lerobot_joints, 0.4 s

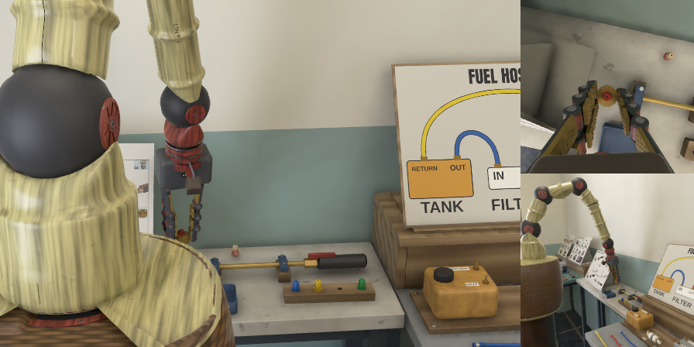R joints 11 26 39 95 51 9 -78, 593 -74 102, 25 8 -97, 31 -95 0, 27. Torso joints 413. Camera -774 -200 748, 93 -1 -36, -2 -100 -1
{"j1.pos": 11.1, "j2.pos": 26.2, "j3.pos": 39.4, "j4.pos": 94.9, "j5.pos": 50.5, "j6.pos": 9.3, "j7.pos": -78.5, "grip.pos": 20, "t1.pos": 412.8}

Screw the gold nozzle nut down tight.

{"j1.pos": 13.5, "j2.pos": 25.2, "j3.pos": 43.0, "j4.pos": 89.7, "j5.pos": 45.5, "j6.pos": 16.6, "j7.pos": -92.3, "grip.pos": 29, "t1.pos": 412.9}
